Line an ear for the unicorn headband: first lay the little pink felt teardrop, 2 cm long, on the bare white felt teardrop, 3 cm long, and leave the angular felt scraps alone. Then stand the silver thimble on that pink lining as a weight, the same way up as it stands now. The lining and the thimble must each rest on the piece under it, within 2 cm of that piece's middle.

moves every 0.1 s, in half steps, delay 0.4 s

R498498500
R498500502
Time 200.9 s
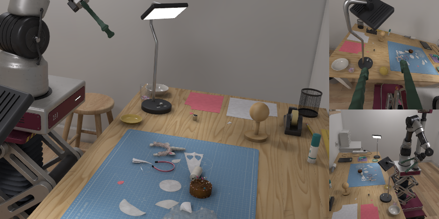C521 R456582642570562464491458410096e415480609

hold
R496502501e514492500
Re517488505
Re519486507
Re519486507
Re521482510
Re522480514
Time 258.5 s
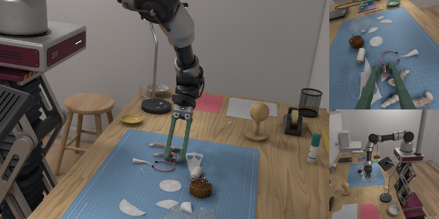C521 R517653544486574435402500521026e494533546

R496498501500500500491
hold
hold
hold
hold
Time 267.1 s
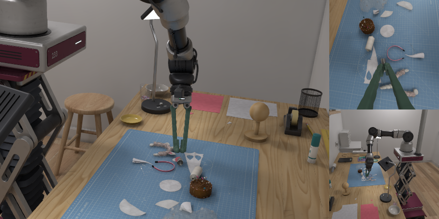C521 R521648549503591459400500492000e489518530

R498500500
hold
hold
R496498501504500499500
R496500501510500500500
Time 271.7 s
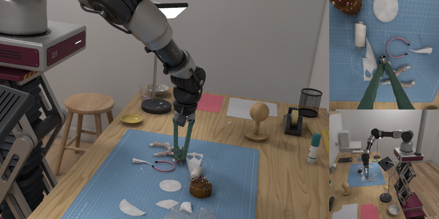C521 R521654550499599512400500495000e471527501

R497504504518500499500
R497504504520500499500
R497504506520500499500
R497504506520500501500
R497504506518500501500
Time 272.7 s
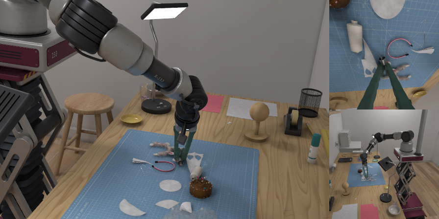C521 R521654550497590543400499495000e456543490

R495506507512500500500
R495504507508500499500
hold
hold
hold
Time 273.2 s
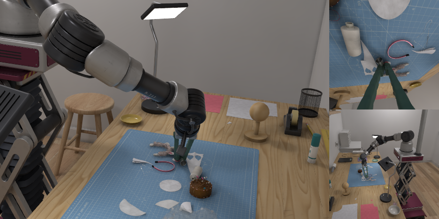C521 R521653550497582557400500495000e450552489

R497502506
R497498506
R495490505
R495482503
R498476500494496499500
R499474496488492498518
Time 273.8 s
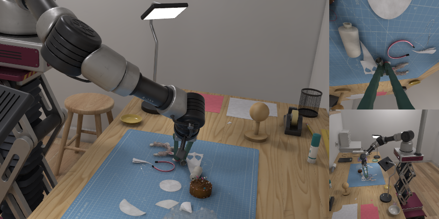C521 R521653551497580560400500496000e449554488

R503478492484488497500
R506482491482488499528
R506488491484488499500
R505492493486490498500
R501496496492494499500
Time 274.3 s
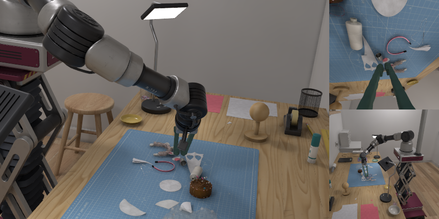C521 R521648550496583555400500492014e450549487

hold
R498498500
hold
hold
hold
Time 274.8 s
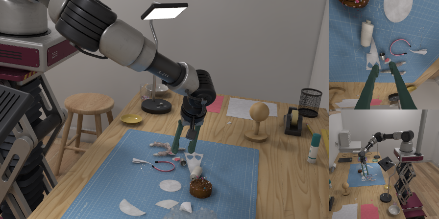C521 R523646548492589545401500483032e457541490

R501504506500502498500
R506510511501504494500
R508516514501504492500
R508518514503504494500
R504518511503504496500e512546522
R501516506
R498512500
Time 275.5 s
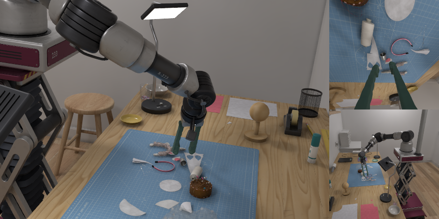C521 R524648549494589546401502485032e457542490

R498506502
hold
R495498503
R493498505
R495498507
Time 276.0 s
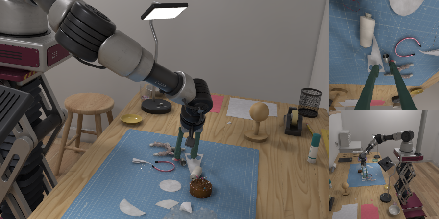C521 R525653551498588547401505487032e456547491

R495498505
R495498505
hold
R498494502
R496488499
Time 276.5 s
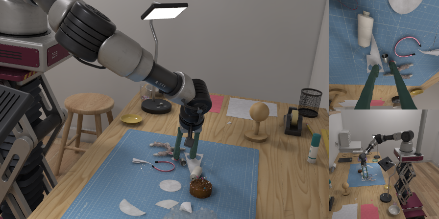C521 R525653552498588547401505487032e456547491

R495482493500500502496
R491484484503500507500
R492492476505500509495
R495498471
R499500471504500503500
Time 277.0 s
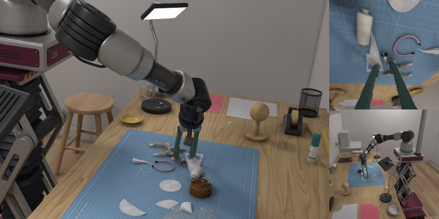C521 R524652553498588547401505487032e456546491

R498498475
R499498482502500500500
R499498492
R498500498
R498498500
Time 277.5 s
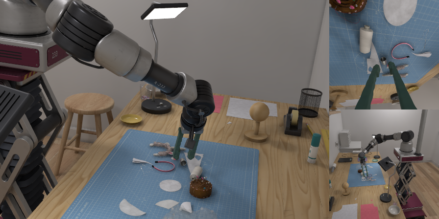C521 R524650546493586550401500487027e455547490

hold
hold
hold
hold
hold
hold
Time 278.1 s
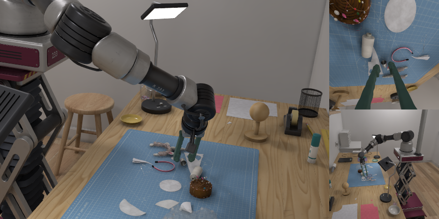C521 R524651544493586551401500487027e454547490

R498496500
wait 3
R498504502
R497508504
R497508504
R496506501
R496504499
hold
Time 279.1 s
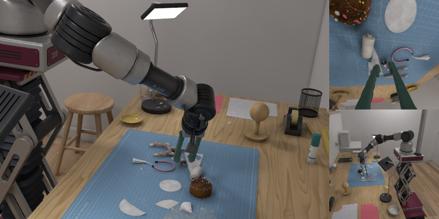C521 R524651544493586551401500487027e454547490

hold
R498496502500500500495
R498498502
hold
hold
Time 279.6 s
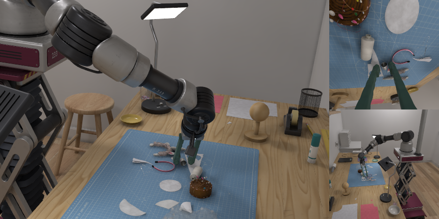C521 R524653544493586551401500487027e454549490

R496498499500500498495
hold
hold
R498498502500500500497
R498498502500500500493
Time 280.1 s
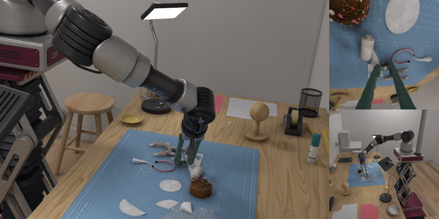C521 R524653544493586551401500487018e454549490

hold
hold
hold
hold
hold
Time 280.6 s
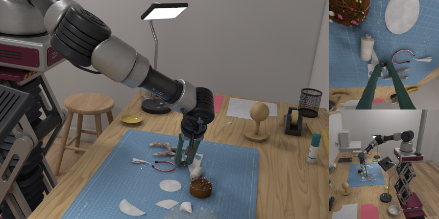C521 R524653544493585552401500487016e454549490

R498494502496500499500
R498486502492500499500
R498482502484500497500e529486517
R498488500478500498500
R498492500472500497500
R500494500468500495500
R498494500468500497500
R498492500468498497500
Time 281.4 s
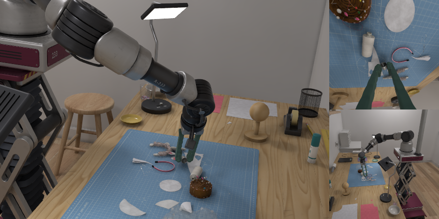C521 R524651544494589544401500487016e455545489

R498494500466498496500
R498496500466500494500e559476557
R498498500466502494500
R496500497468502497500
R498498498468500497500
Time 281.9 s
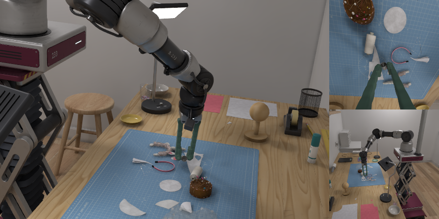C521 R524650543497598517401500486016e465528495

R496498499466500496500
R496498499466500496500
R496498499466500494500e543520570
R498498500466500494500
R496500499468500497500
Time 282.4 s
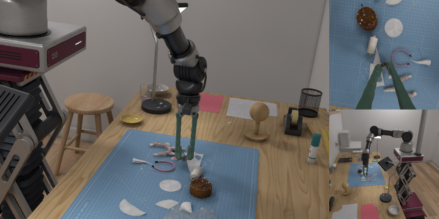C521 R524650542502599487401500486016e478517510

R496498499468500497500
R496498497466500496500
R496498497466502494500e527548570
R496500499468500495500
R496500497468500497500
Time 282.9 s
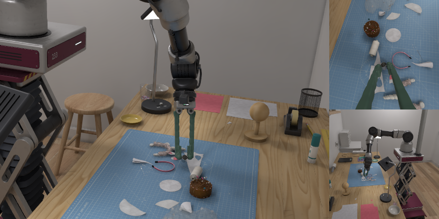C521 R524650542505591458401500486016e488517528

R496502499466500496500
R498500500468500495500
R498498500472500495500
R496498499478500496500
R496498499484500497500
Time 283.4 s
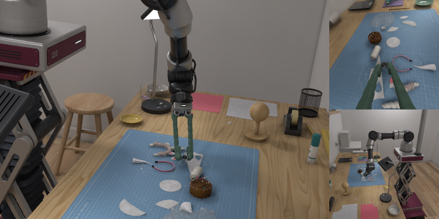C521 R524650541509573433401499487016e495524546

R496498501490500498500
hold
R496498499
hold
hold
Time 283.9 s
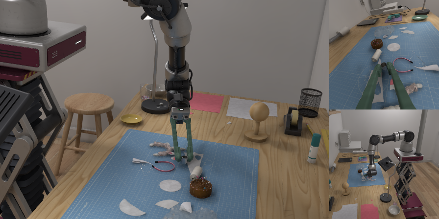C521 R524650541511557419401500487016e496533560

hold
R498502502
R498504502
R496506501e496528497
R496506499e497530495
R496506499
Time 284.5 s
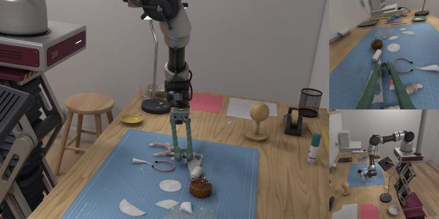C521 R524650541511557418401500487016e496534561

hold
R498500502
R498498502500500500510
hold
hold
